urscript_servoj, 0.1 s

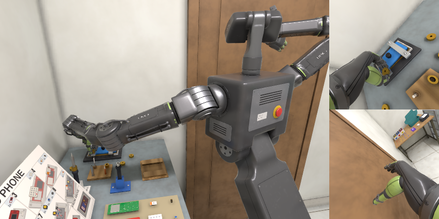R joints 34 144 30 141 -81 115 15, 216 -382 586, 82 -55 -14, -57 -80 -20, 96, tips 15 -12 123, 21 106 124, 4 106 125, -13 107 122, -28 104 102. L joints 48 59 -39 49 98 -66 -62, 530 520 61, 1 1 -100, -81 59 0, 18, tips 15 -31 124, 24 -64 125, 6 -64 125, -10 -43 56, -22 -41 51. Torso joints 432. Base. Camera -447 625 578, 83 -46 -32, -49 -87 -2
servoj([0.5924, 2.5156, 0.5279, 2.4551, -1.4150, 2.0066, 0.2601]) # right
rq_move(0) # right
set_thumb([0.015, -0.012, 0.123]) # right
set_index([0.021, 0.106, 0.124]) # right
set_middle([0.004, 0.106, 0.125]) # right
set_ring([-0.013, 0.107, 0.122]) # right
set_little([-0.028, 0.104, 0.102]) # right
servoj([0.8367, 1.0224, -0.6814, 0.8581, 1.7101, -1.1474, -1.0863]) # left
rq_move(208) # left
set_thumb([0.015, -0.031, 0.124]) # left
set_index([0.024, -0.064, 0.125]) # left
set_middle([0.006, -0.064, 0.125]) # left
set_ring([-0.010, -0.043, 0.056]) # left
set_little([-0.022, -0.041, 0.051]) # left
set_torso([0.432])
set_base([0.000, 0.000, 0.0000])

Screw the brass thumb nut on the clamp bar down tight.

servoj([0.5933, 2.5159, 0.5285, 2.4555, -1.4140, 2.0071, 0.2603]) # right
servoj([0.8088, 1.0443, -0.6789, 0.9149, 1.6913, -1.1024, -1.0046]) # left
rq_move(243) # left
set_thumb([0.015, -0.032, 0.124]) # left
set_index([0.024, -0.064, 0.126]) # left
set_middle([0.006, -0.065, 0.125]) # left
set_ring([-0.010, -0.042, 0.056]) # left
set_little([-0.022, -0.040, 0.052]) # left
set_base([0.000, 0.000, -0.0001])
